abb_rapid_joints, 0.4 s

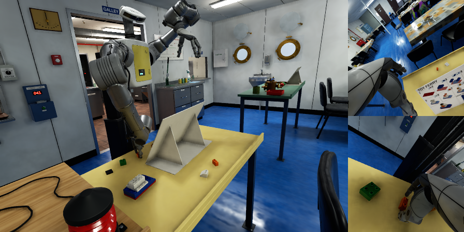R joints 51 66 -125 110 -69 25 60, 175 -281 22, -2 2 -100, -75 66 3, 29, tips 13 19 134, 16 82 135, 7 47 80, -11 43 72. L joints 122 44 -81 114 -87 78 -94, 433 -42 542, -9 5 -99, -97 21 10, 104, tips 9 10 133, 25 -112 135, 6 -113 135, -11 -113 131. Torso joints 821. Base. Camera 683 -1054 477, -32 91 -27, 95 31 -8
T_ROB_R: MoveAbsJ [50.8,66.4,-124.9,110.1,-69.4,25.0,60.1], vmax, fine, tool0;
T_ROB_R: g_MoveTo 29.0;
T_ROB_R: Set_thumb [13.5,19.4,134.1];
T_ROB_R: Set_index [16.0,82.0,135.2];
T_ROB_R: Set_middle [6.6,47.2,80.2];
T_ROB_R: Set_ring [-10.6,43.3,71.7];
T_ROB_L: MoveAbsJ [121.6,43.9,-81.0,114.4,-87.0,78.4,-94.4], vmax, fine, tool0;
T_ROB_L: g_MoveTo 103.7;
T_ROB_L: Set_thumb [8.8,9.9,133.1];
T_ROB_L: Set_index [24.9,-112.5,134.8];
T_ROB_L: Set_middle [6.5,-112.6,135.3];
T_ROB_L: Set_ring [-11.4,-113.2,131.3];
Set_torso [821.3];
Set_base [0.0,0.0,0.0];

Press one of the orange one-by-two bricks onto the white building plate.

T_ROB_R: g_MoveTo 18.6;
T_ROB_R: Set_thumb [15.1,27.4,134.1];
T_ROB_R: Set_index [16.1,74.6,135.3];
T_ROB_R: Set_middle [7.0,47.2,80.2];
T_ROB_R: Set_ring [-11.1,43.3,71.6];
